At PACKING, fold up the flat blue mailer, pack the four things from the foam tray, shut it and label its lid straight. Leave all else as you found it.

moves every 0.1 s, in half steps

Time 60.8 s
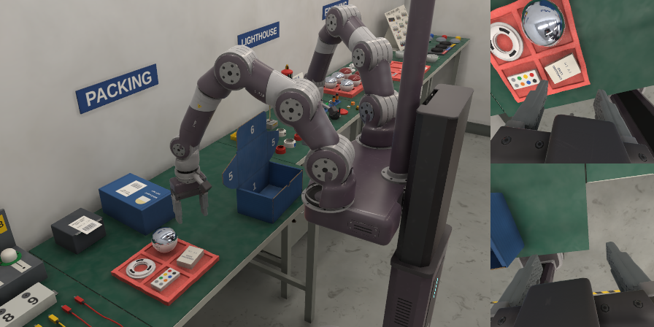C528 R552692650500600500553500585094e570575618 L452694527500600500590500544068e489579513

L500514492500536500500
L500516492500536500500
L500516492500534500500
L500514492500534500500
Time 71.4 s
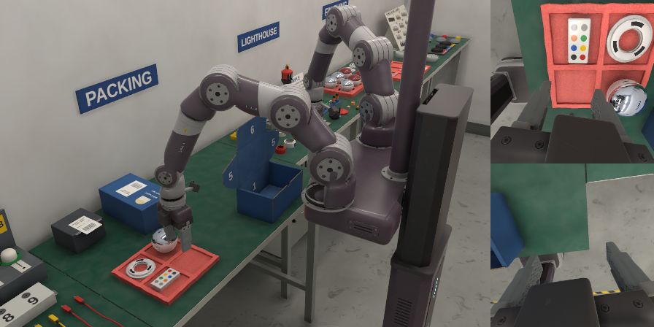C528 R552692650500600500553500585094e570575618 L442704508501600501427500568059e480587503

L425514427498462502500
L452510453498474502500
hold
L498498498
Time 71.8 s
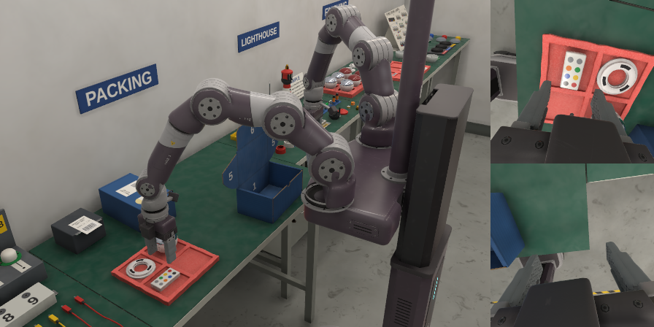C528 R552692649500600500553500585094e570575618 L433706500501600500417501556059e475593497

hold
L502498498
hold
L500514498
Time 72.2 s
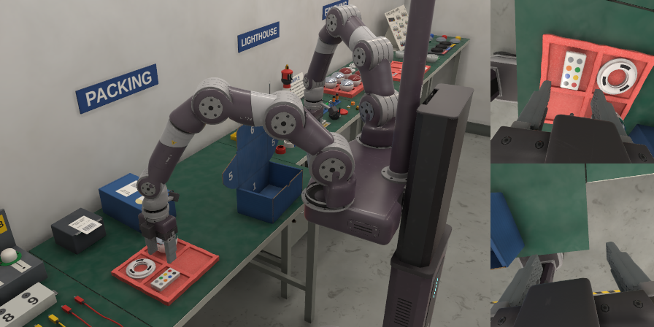C528 R552692650500600500553500585094e570575618 L433706500500600500417500556059e475593497

L500542500500502500500
L502566500
L502574500500502500500
L502564500
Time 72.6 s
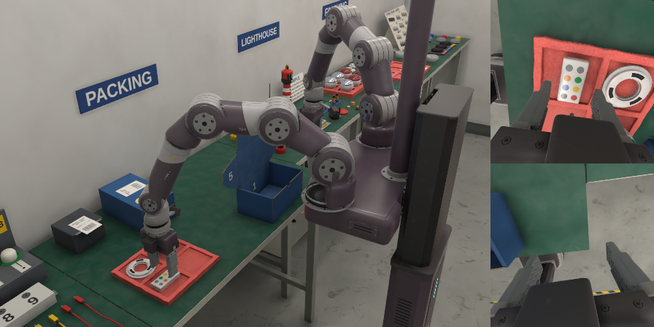C528 R552692650500600500553500585094e570575618 L433719500501600500418501558059e471602497

L500548500502502502500
L502532500
L502518498
L502508498
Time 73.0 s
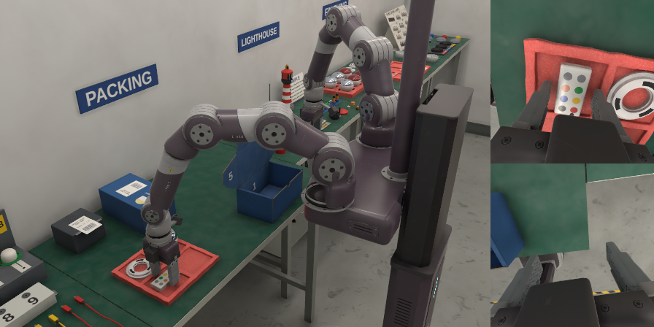C528 R552692650500600500553500585094e570575618 L433726500500600500419500558059e469609497

hold
hold
L502498500500500500477
hold
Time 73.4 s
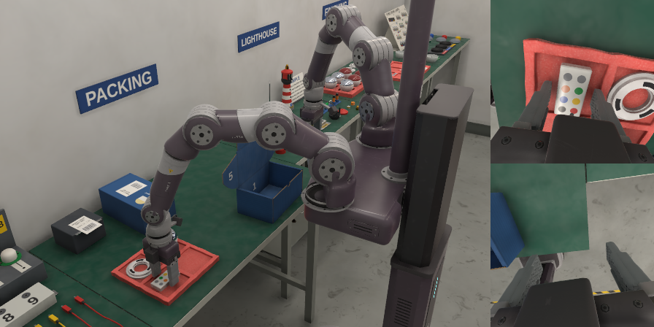C528 R552692650500600500553500585094e570575618 L433726500500600500419500558042e469609497

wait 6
L502500500
hold
hold
L500452500
L502406500
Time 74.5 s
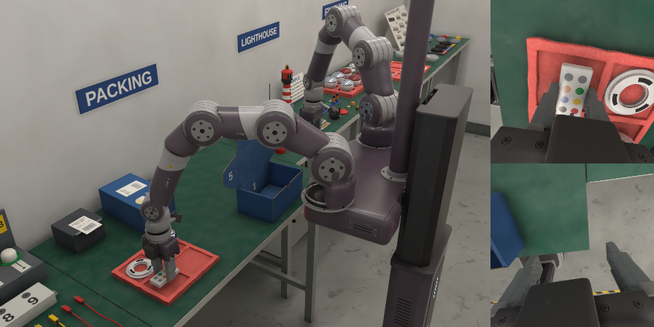C528 R552692650500600500553500585094e570575618 L433720500500600500419500558039e470606497

L505384503500512500500
L514388509500524500500
L537414530498532500500
L560440553498538500500
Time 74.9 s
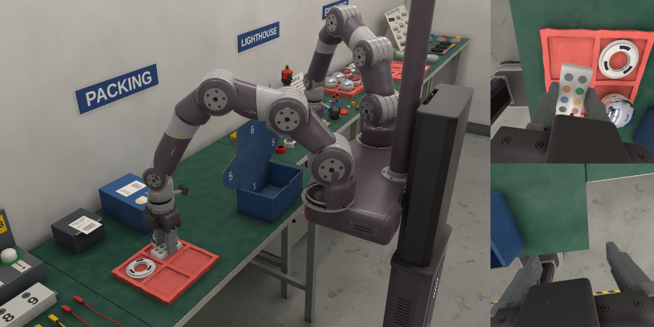C528 R552692649500600500553500585094e570575618 L436702503499600500428500569039e478589499

L578468569500538498500
L584484577500538498500
L586492577500540498500
L589492575500540498500
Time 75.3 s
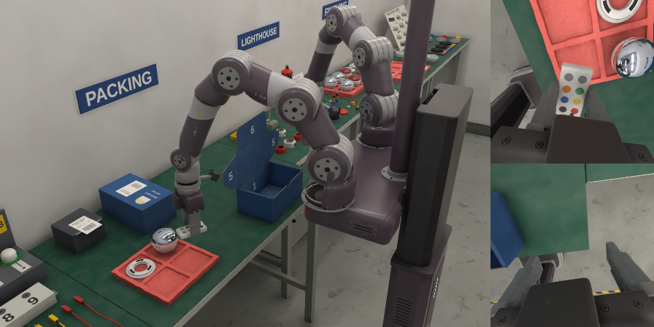C528 R552692650500600500553500585094e570575618 L455697520499600499453501588039e488580508

L589492575502538498500
L587492575502538498500
L588494577502540498500
L584494579500538498500
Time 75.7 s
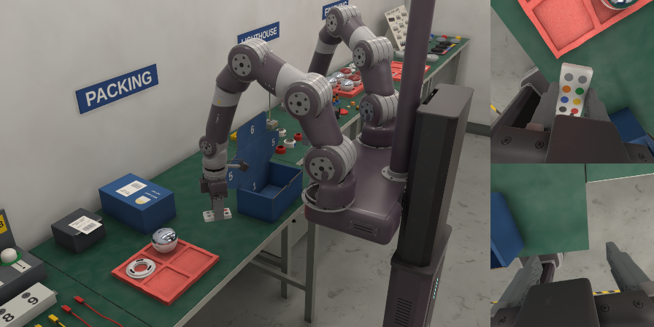C528 R552692650500600500553500585094e570575618 L472696536499600500479500598039e497576519

L581494584500538498500
L576496589502540498500
L566498593502540498500
L560498596502538498500
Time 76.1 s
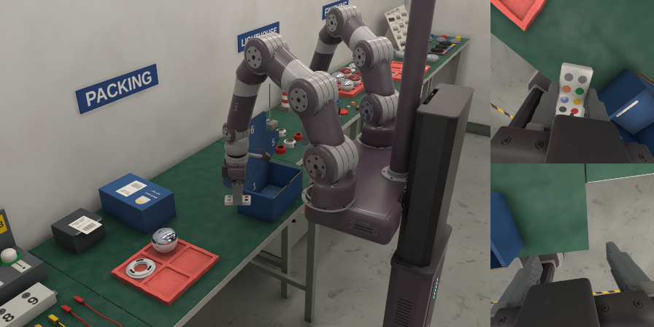C528 R552692650500600500553500585094e570575618 L487695555499600499507501600039e507576530

L559498600502538498500
L559498600502538498500
L559498600500540498500
L557498598500540498500
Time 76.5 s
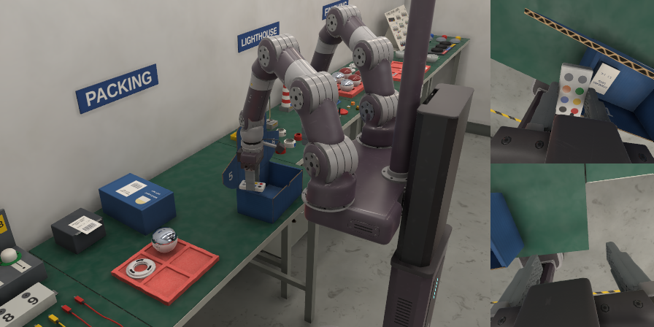C528 R552692650500600500553500585094e570575618 L498695575500600499534501594039e515579541

L559498600502538498500
L556498593502536498500
L535498556502524498500
L514496521
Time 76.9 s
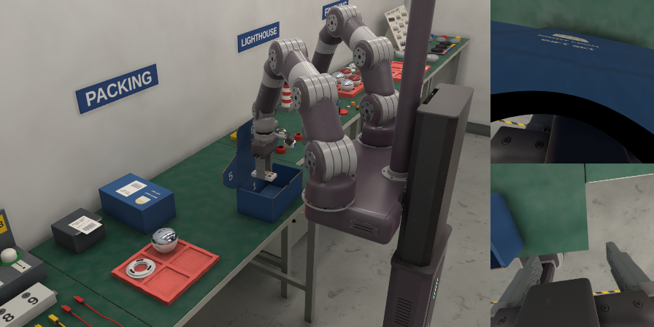C528 R553692650500600500553500585094e570575618 L507696591500600499553501585039e522584550

hold
L500498498
L500504498
L502528498
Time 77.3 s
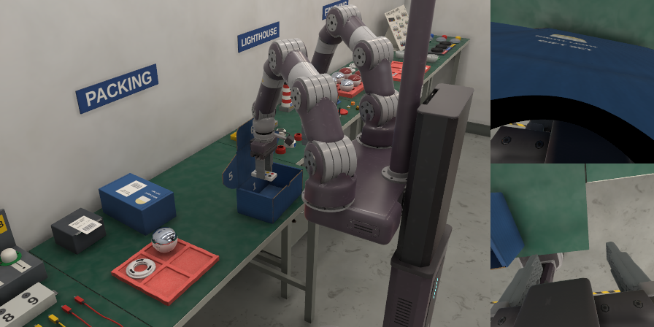C528 R552692650500600500553500585094e570575618 L507696591500600500553500585039e522584550

L502556498
L500570498
L500572498
L500572498
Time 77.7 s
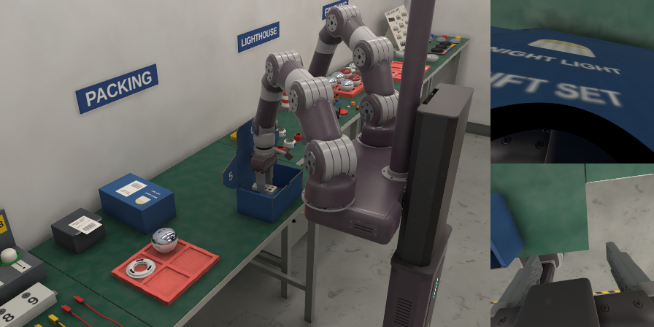C528 R552692650500600500553500585094e570575618 L507711591501600499552500585039e520593556

L501568496
L500552498
L500538498
L500522498502500500500
